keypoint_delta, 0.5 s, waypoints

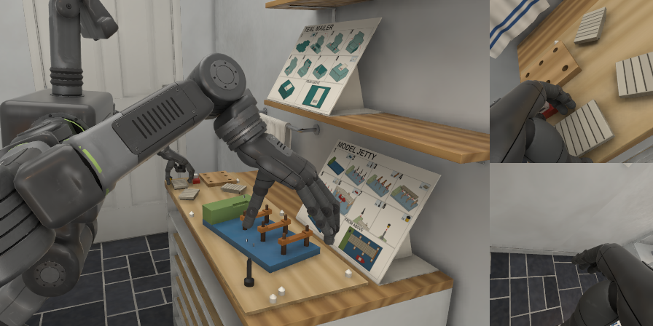R 62 241 518, 0 100 0, 97 0 -25, 96, tips 15 -12 123, 21 106 124, 4 106 125, -13 107 122, -28 104 102. L -268 510 1517, 0 100 0, -95 0 -32, 70, tips 15 -4 125, 23 -89 126, 6 -89 125, -10 -40 66, -21 -39 60. Base. Camera 1295, 0 27 96, 100 0 0

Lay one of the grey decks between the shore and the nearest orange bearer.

R500500500500500501500500501 L500509500514499504487499496t500493500i500507500m500509500r500500500l500500499 B500500500
